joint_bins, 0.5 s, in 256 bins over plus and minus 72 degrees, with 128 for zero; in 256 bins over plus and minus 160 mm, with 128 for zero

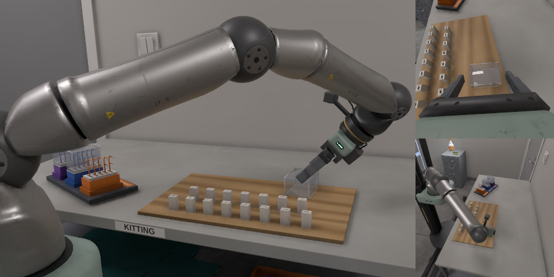R joints 51 67 19 51 18 92 -128, 563 -323 64, 5 71 -71, 100 -8 0, 96. Torso joints 521. Base. Camera -342 -499 359, 88 41 -23, 41 -91 -5

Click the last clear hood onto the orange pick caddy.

128 131 128 129 127 123 125 223 128 128 128 128
